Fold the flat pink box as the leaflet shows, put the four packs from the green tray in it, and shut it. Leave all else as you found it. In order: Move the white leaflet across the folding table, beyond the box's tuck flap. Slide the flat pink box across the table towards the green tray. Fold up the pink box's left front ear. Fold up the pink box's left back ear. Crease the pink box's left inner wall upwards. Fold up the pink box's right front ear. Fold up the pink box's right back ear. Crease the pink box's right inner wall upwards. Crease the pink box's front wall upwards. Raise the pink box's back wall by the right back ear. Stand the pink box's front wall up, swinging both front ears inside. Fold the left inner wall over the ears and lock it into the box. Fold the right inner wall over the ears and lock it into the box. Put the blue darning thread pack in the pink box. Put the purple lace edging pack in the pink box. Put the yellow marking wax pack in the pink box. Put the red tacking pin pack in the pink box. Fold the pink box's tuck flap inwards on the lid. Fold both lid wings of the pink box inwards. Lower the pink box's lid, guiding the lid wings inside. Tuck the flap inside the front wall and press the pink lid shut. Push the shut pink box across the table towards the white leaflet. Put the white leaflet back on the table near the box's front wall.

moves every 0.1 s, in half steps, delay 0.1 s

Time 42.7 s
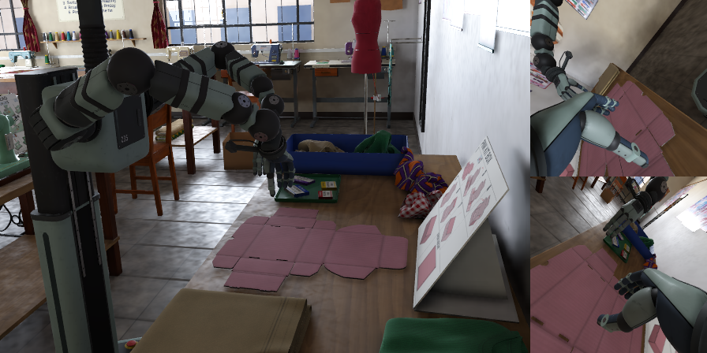C517 R502601555501600501536499593048t513509604i517570606m503570605r490570602e432524511 L493608616498599488523512596080t513511603i518411604m503411605r489410602e462532694

R496542499e504548501 L496542499e503546497
R498540499e503546503 L498540499e503544497
R498530499e501540503 L498530499e498540499
R498514499
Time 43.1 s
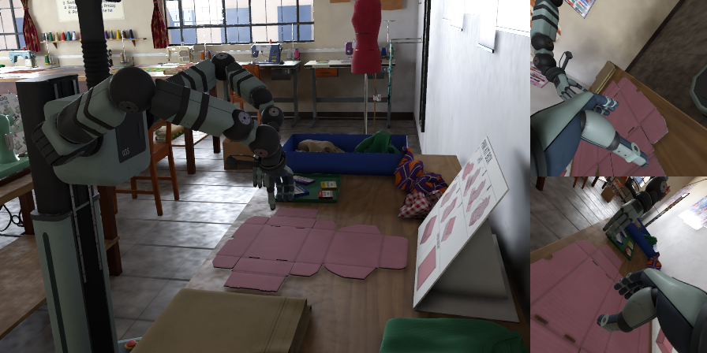C517 R502610555501600501536498593048t513509604i517570606m503570605r490570602e432533511 L492617615498599488523512596080t513511603i518411604m503411605r489410602e462541694

hold
hold
hold
hold
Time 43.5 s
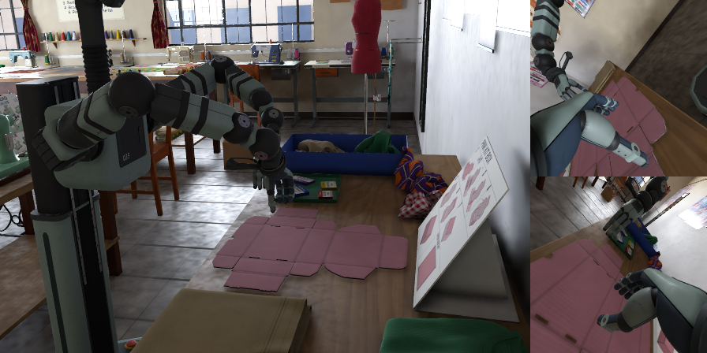C517 R502611555501600501536498593048t513509604i517570606m503570605r490570602e431536511 L492617615498599488523512596080t513511603i518411604m503411605r489410602e461543695

hold
Li499500500m500505500r500501500
Li498500500m500528495r500517501
Li496500500m501547477r501544489
